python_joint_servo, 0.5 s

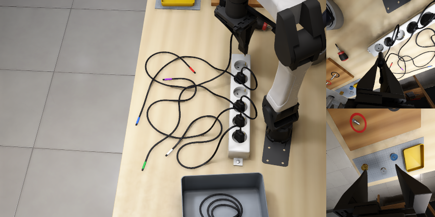R joints 0 28 72 83 89 -1, 398 -296 967, -5 2 -100, -2 100 3, 75. L joints 51 -4 100 83 90 13, 186 127 1006, 1 -1 -100, 61 79 0, 13. Camera 147 1047 2074, 17 -52 -83, -97 -22 -6
right.servo_j([0.002, 0.480, 1.252, 1.455, 1.547, -0.017])
right.gripper.move(0.075)
left.servo_j([0.896, -0.063, 1.745, 1.445, 1.575, 0.234])
left.gripper.move(0.013)

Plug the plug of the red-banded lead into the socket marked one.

left.servo_j([0.912, -0.009, 1.938, 1.236, 1.576, 0.249])
left.gripper.move(0.003)
